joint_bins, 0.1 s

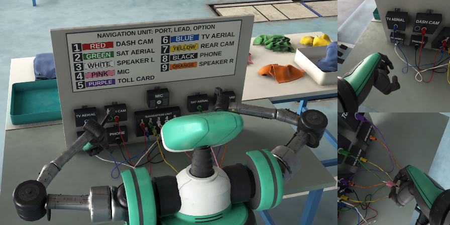R joints 125 62 -103 124 -90 84 -15, 476 -167 188, 36 57 -74, 0 -79 -61, 1, tips 18 35 106, 19 57 107, 6 45 62, -10 43 56, -22 42 51. L joints 117 84 -95 131 -102 75 -84, 460 247 189, 5 -48 -88, -78 -57 26, 12, tips 17 -28 106, 18 -66 108, 6 -44 74, -10 -40 66, -21 -39 59. Torso joints 203. Base. Camera -833 367 1272, 79 -23 -57, -25 -97 3

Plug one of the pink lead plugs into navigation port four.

123 120 130 123 129 121 132 0 128 128 128 128 128 128 128 128 128 128 128 128 128 128 128 128 128 128 128 128 128 128 31 128 128 128 128 128 128 128 128 128 128 128 128 128 128 128 128 128 128 128
